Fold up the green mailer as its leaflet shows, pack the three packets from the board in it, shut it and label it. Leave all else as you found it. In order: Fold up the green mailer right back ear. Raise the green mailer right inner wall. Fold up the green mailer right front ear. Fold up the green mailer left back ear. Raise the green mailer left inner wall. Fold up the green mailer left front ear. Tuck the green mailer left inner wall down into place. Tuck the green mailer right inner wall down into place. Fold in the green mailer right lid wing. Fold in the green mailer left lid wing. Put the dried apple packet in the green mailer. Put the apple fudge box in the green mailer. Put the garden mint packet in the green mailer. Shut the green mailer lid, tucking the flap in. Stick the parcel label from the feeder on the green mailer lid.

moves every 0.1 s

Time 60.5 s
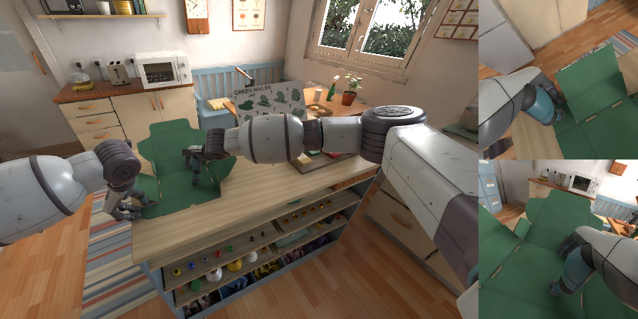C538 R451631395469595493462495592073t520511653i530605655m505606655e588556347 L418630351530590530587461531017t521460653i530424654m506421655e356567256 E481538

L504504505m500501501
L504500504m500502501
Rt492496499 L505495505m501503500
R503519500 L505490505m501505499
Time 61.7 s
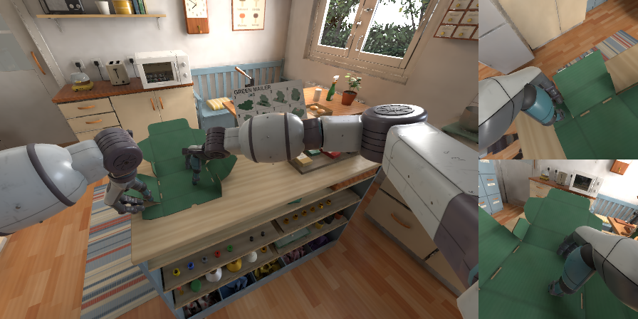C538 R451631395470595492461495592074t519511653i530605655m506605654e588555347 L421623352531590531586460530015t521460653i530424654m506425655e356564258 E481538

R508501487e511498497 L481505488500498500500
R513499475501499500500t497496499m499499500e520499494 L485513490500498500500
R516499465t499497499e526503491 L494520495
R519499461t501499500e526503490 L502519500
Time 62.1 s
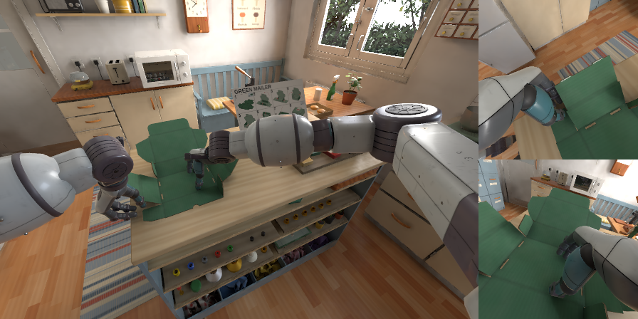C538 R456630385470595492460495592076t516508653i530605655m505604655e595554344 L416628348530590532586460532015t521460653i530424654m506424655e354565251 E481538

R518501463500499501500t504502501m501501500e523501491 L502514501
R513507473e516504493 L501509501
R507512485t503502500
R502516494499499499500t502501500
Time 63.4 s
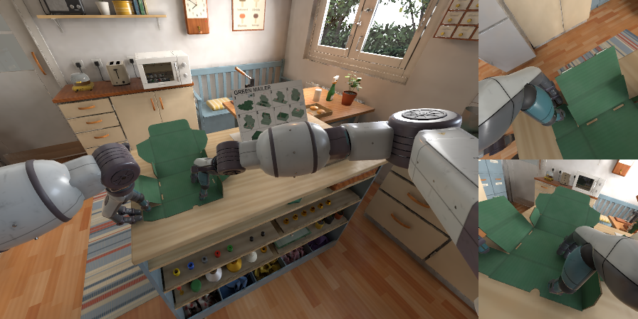C538 R462632375471595491458495591071t521514653i530605655m506606654e602556342 L420631348530590532586460533015t521460653i530424654m506425654e354567254 E481538

Rt500491500 L515505504e506501511
Rt500490500m499499502 L510505505
Rt500489500
L505504504m499502501
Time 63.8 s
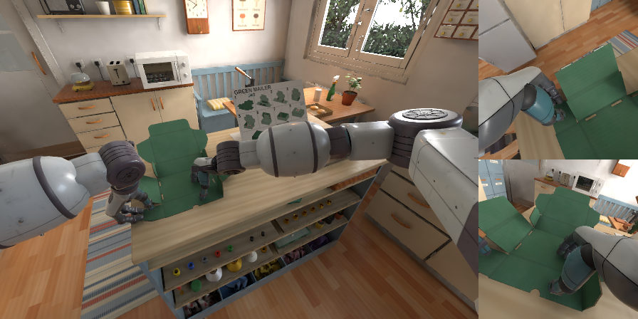C538 R462631375471595492458495591071t521513653i530605655m506605654e602556342 L422630348529590532586461533018t522460653i530424654m506419655e356566256 E481538

Rt500489500 L505500504m499503501
Rt500488500 L506495504m499505500
L507491504m499508499
Rt500488500m499501501 L508487505m500511497
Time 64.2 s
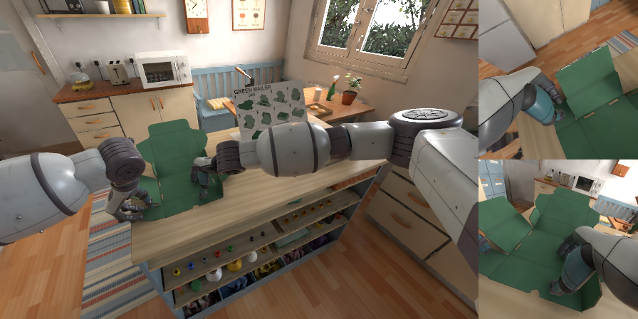C538 R462631375471595492458495591071t521512653i530605655m506604654e602556342 L423627348529590532586461533021t521460653i530424654m505413659e356566257 E481538

Rt500488500 L509486506m500514496
Rm499502501 L509491505m501517494
Rt500487500 Lm501520493
Rm499502501 L506502504m501521492
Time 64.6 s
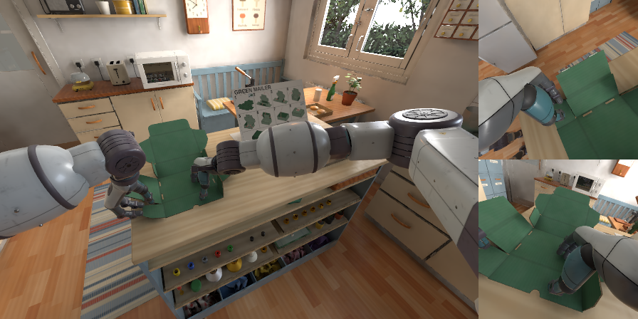C538 R462631375471595492458495591071t521513653i530605655m506604654e602556342 L424623349529590532586461533020t521460653i530424654m505415658e357564258 E481538

Rm499503501 Lm501522491
Rt501486499 L506504504500499498500m501523491
L507505504m501522492
L507505505m501517494
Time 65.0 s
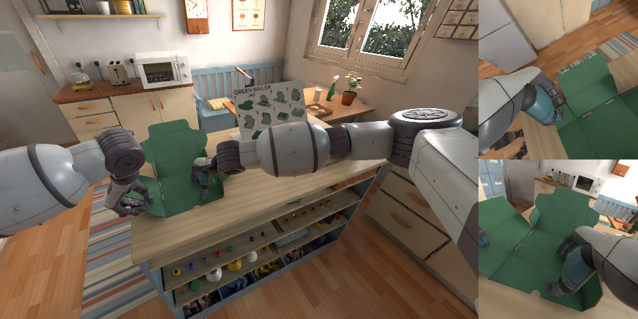C538 R462631375471595492458495591073t521511653i530605655m505604654e602556342 L424622349529590532586461533010t521460653i530424654m506435648e357564259 E481538

Rt501487500 Lm501508498
Rm500504502 Lm500499503
Rt501487500 Lm500496503
L501499503m500493504
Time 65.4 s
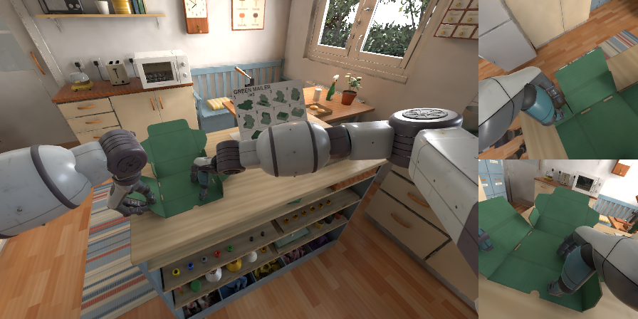C538 R462631375470595492458495591073t522511653i530605655m506603654e602555342 L425623349530590532585460533009t521460653i530424654m506437650e357565259 E481538

L507493504m500492504
Rm499506502 L514488507m500492503e507493513
Rt500487499m499506501 L518487509m500494502
L519490511m500496501
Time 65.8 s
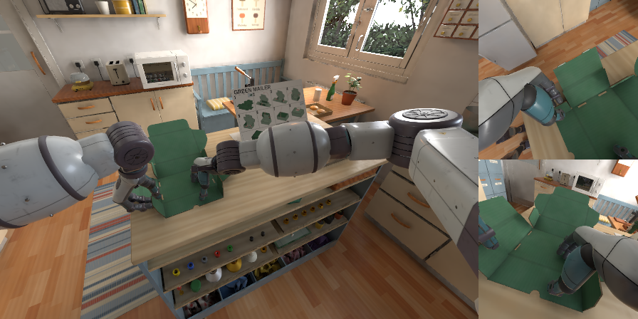C538 R462631375471595492458495591073t522511653i530605655m506604654e602556342 L431618351530590532585460533015t521460653i530424654m506425655e359563263 E481538

Rm499507501 L519494511m499498500
L521498512m499499500
Rm498507502 L522504513
L522509513i500501500e516503518
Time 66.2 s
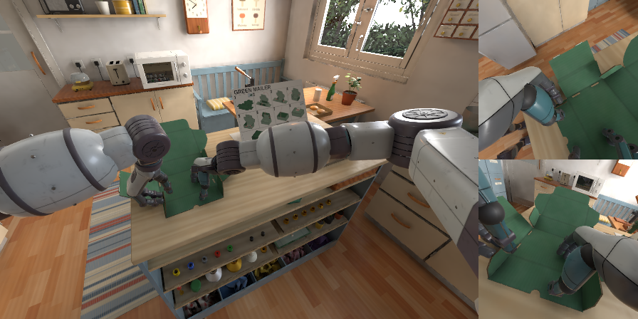C538 R462631375471595492458495591073t521511653i530605655m506604654e602556342 L440617356530590532585460533016t521460653i530424654m505423655e365563271 E481538

Rt500488500 L520515512
L517518511m501501500
L513522509
L510523508
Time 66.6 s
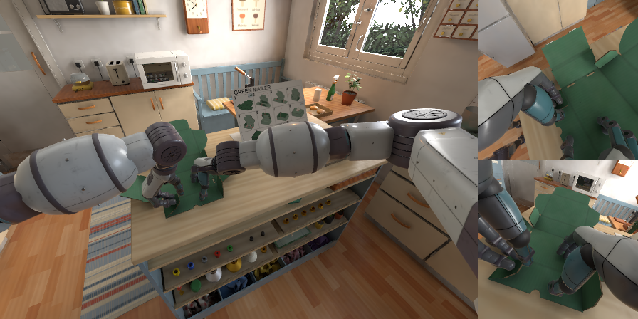C538 R462632375471595492458495591073t521512653i530605655m506604654e602556342 L446624359530590532585460533015t521460653i530425655m506424655e370567276 E481538

Rm499508502 L506525505m500501499
Rt501488499 L504523504e504508502
L502515503
L503509499m500497502
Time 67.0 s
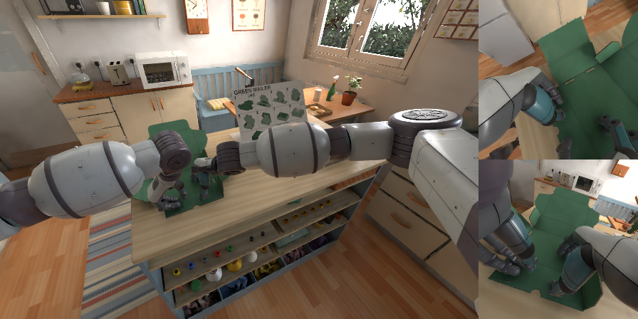C538 R462631375471595492459495591073t521512652i530605655m505605654e602556343 L448629360529590532585460533012t521460653i530426654m506428652e372569278 E481538

L509505486i500497501m499495503e500515495
Rt502488500 L515500472e502537487
Rt502489500 L513496464500501497500m499494504e502551479
Rt501490500 L504494465502501494500i500498501m500497502e496548470
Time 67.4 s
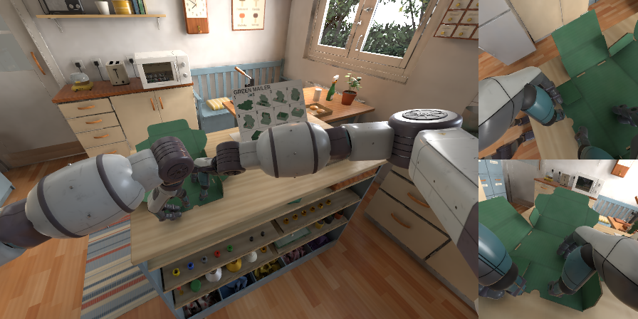C538 R462631375470595492458494591073t522511652i530605655m506604654e602556342 L452628350531590532585459533016t521460653i530424655m505423655e372581273 E481538

Rm499509502 L487497472503501487500m500500499e477531453
Rt501491500 L473500479505502480500m500502499
L464502482506504476500i500501499
L465502483506504477500
